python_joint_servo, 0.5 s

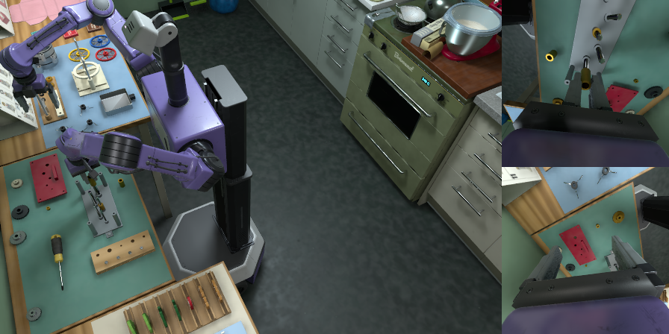R joints 159 49 31 102 -20 -103 -13, 470 -310 261, 0 0 -100, -97 26 0, 94. L joints 138 4 51 107 -25 -58 -2, 402 -35 122, 0 -10 -100, 100 9 -1, 19. Torso joints 736. Base. Camera 289 988 1309, -28 -54 -79, -90 44 1
right.servo_j([2.770, 0.848, 0.539, 1.783, -0.350, -1.798, -0.233])
right.gripper.move(0.094)
left.servo_j([2.408, 0.078, 0.887, 1.859, -0.429, -1.014, -0.041])
left.gripper.move(0.019)
torso.move(0.736)
base.move(0.000, 0.000, 0.000)

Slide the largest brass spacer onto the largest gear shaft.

right.servo_j([2.771, 0.849, 0.538, 1.785, -0.351, -1.797, -0.232])
left.servo_j([2.310, 0.011, 0.821, 1.863, -0.561, -0.860, -0.034])
left.gripper.move(0.000)
